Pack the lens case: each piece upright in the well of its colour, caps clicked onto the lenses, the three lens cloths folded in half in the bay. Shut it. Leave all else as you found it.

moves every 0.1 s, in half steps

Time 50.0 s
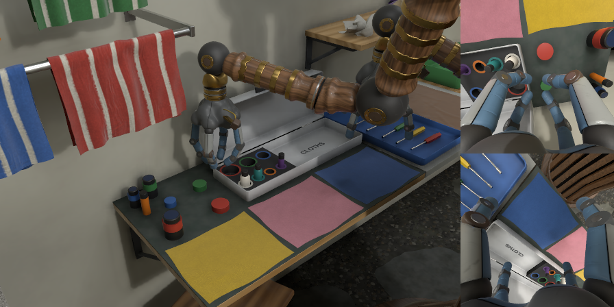C531 R600648534500600500420500440196t500390679i609500679m500609679r391500679e689611491 L486661511497600492472492404036t500528679i529500679m500472679r472500679e580602468

L419498466500506503500e454482532
L418500467498506504500
L418498467498506504500
L419498469500506503500
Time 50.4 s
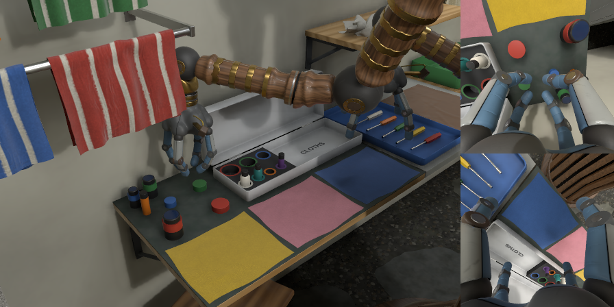C531 R600648534500600500420500440196t500390679i609500679m500609679r391500679e689611491 L467661504496600492467491406036t500528679i529500679m500472679r472500679e568597475

L419498469500506503500
L418498467498506504500e436470522
L420498468497506503500
L426500471500504503500
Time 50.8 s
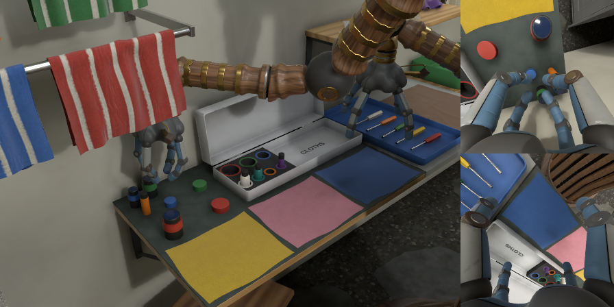C531 R600648534500600500420500440196t500390679i609500679m500609679r391500679e689611491 L447661496496600491463490408036t500528679i529500679m500472679r472500679e553591479

L436504472500504503500
L454514474
L471520481
L488514490
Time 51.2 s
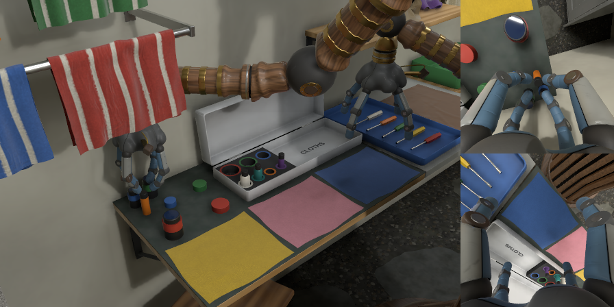C531 R600648533500600500420500440196t500390679i609500679m500609679r391500679e689611491 L437665490495599491461490408036t500528679i529500679m500472679r472500679e543587478

L499502499
hold
hold
hold
hold
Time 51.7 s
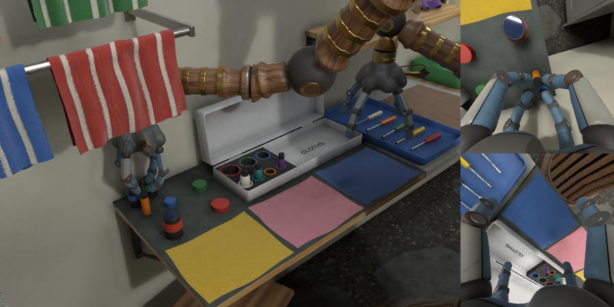C531 R600648533500600500420500440196t500390679i609500679m500609679r391500679e689611491 L437665491495599491461490408036t500528679i529500679m500472679r472500679e543587478

hold
L504496502
hold
hold
hold
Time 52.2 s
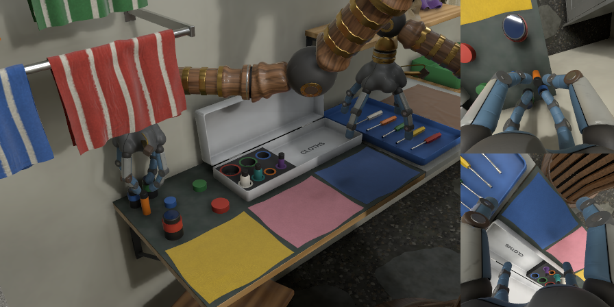C531 R600648533500600500420500440196t500390679i609500679m500609679r391500679e689611491 L437665491494599491461490408036t500528679i529500679m500472679r472500679e543587478

L501502499501486501500
L501506499503470503500
L500508500504466504500e498490513
L501508501504466504500
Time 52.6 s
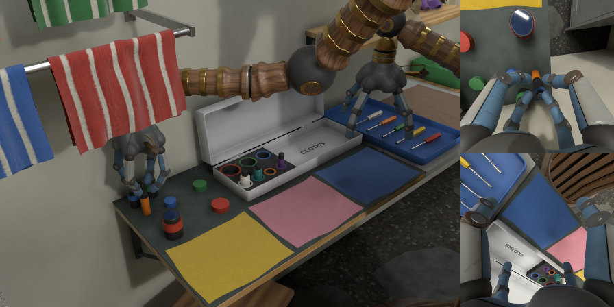C531 R600648533500600500420500440196t500390679i609500679m500609679r391500679e689611491 L436666491494600492478491403036t500528679i529500679m500472679r472500679e543586479

L503506500506466503500
L501508499506468503500
L501512499503476503500
L501516499501488501500
